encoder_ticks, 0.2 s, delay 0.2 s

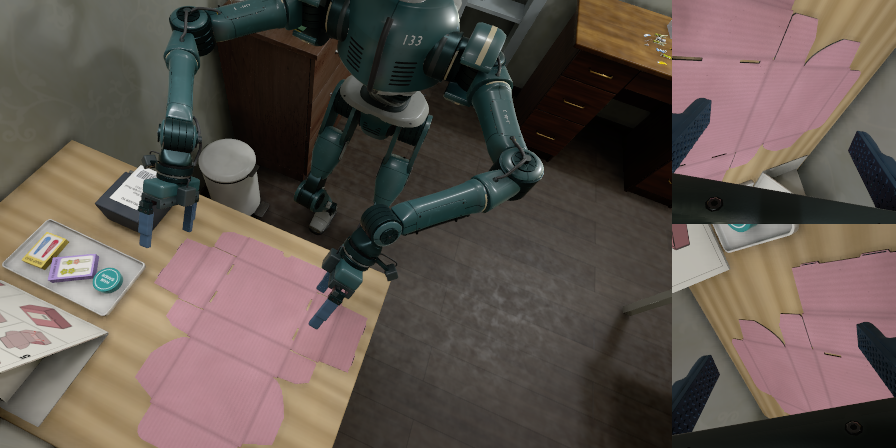R joints 88 38 -93 72 -110 48 -47, 699 -227 935, 64 13 -76, -76 6 -64, 110. L joints 88 31 -93 75 -113 49 -28, 686 131 939, 63 -22 -74, 77 21 60, 110. Torso joints 353. Base. Camera 900 179 1632, -49 -12 -86, -43 90 12
3045,2482,992,2869,794,2599,1511,110,3050,2399,987,2902,763,2603,1725,110,353,0,0,2048

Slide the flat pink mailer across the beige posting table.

2998,2465,983,2860,752,2552,1551,66,3011,2411,973,2887,754,2574,1698,66,353,0,0,2048
